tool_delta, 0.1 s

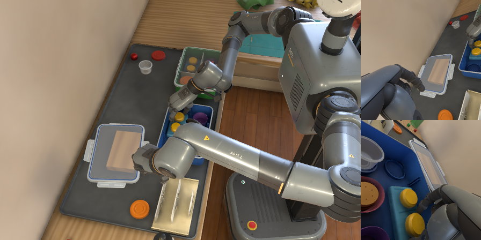R -4 1082 897, -13 98 16, -86 -3 -51, 29, tips 16 15 124, 26 78 125, 6 44 70, -13 40 62. L -70 862 512, 0 100 0, 69 0 -72, 37, tips 17 -10 123, 27 -82 125, 6 -44 74, -13 -40 67. Camera 1126, 0 78 63, 100 0 0

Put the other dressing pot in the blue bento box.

R500500500500500500501t501500500i500501500m500500504r500500504 L500500500500500500499t500501500i500500500m500500500r500500500
